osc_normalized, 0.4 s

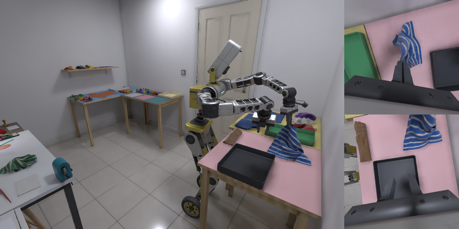R 421 -221 994, 5 41 -91, 100 -7 3, 34. L 563 23 980, 18 0 -98, -55 -83 -10, 2. Base. Camera 428 -1255 1429, -49 80 -34, 86 51 -2

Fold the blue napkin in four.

[0.055, 0.070, -0.049, 0.289, -0.017, -0.059, 0.33, -0.011, 0.062, 0.251, 0.034, -0.114, -0.368, 1.00, 0.000, 0.000, 0.000]
